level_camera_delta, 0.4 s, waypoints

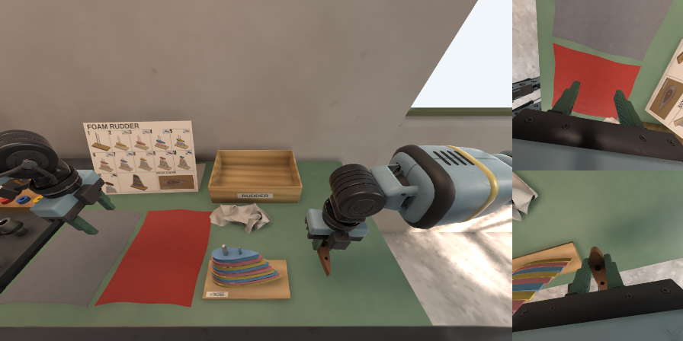R 167 432 187, 0 100 -1, 100 0 -5, 23. L -403 391 239, 1 100 1, 0 -1 100, 59. Base. Head 0 43. Camera 587, 0 68 73, 100 0 0

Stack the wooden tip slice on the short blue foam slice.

R468458505500449500499 L500500500 B500500500 E500499
